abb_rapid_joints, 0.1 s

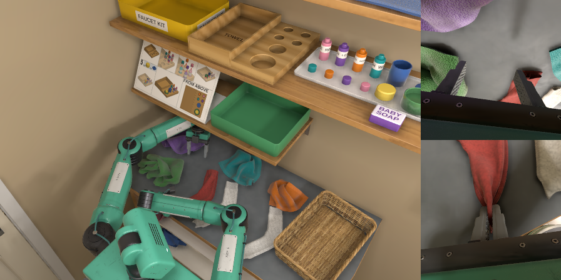R joints 87 -24 -96 88 -124 111 -53, 437 236 16, 60 -21 -78, -33 -94 0, 6. L joints 97 34 -102 51 -68 103 -143, 711 350 63, -31 -13 -94, 35 -94 2, 76. Torso joints 492. Base. Camera -156 -465 1362, 54 45 -71, 61 -79 -4
T_ROB_R: MoveAbsJ [86.8,-23.5,-95.8,88.1,-123.6,110.5,-53.4], vmax, fine, tool0;
T_ROB_R: g_MoveTo 6.3;
T_ROB_L: MoveAbsJ [97.4,33.9,-101.8,50.6,-67.9,103.4,-142.7], vmax, fine, tool0;
T_ROB_L: g_MoveTo 75.7;
Set_torso [491.7];
Set_base [0.0,0.0,0.0];

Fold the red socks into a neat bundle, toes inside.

T_ROB_R: MoveAbsJ [89.0,-22.6,-94.2,87.6,-118.8,108.9,-52.9], vmax, fine, tool0;
T_ROB_R: g_MoveTo 4.9;
T_ROB_L: MoveAbsJ [97.7,33.9,-101.7,50.6,-67.9,103.6,-142.6], vmax, fine, tool0;
Set_torso [488.9];
Set_base [-0.1,-0.1,0.0];
